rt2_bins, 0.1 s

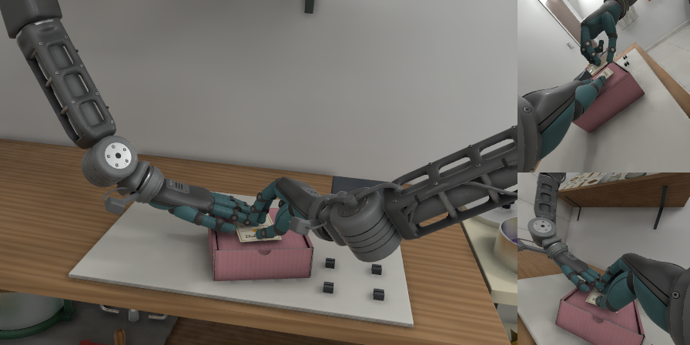R 33 71 102, 24 59 -77, 75 39 53, 13, tips 15 33 124, 23 61 126, 7 61 125, -10 40 66. L 67 180 24, 20 -22 -96, -38 88 -28, 30, tips 56 -104 74, 27 -144 96, 4 -154 101, -18 -145 97. Base. Camera -695 -104 497, 90 23 -38, 27 -96 5

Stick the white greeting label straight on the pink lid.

0 128 128 128 128 128 128 220 128 128 128 128 128 128 128 128 128 128 128 128 128 128 128 128 128 128 214 128 128 128 128 127 127 128 128 128 128 128 128 128 128 128
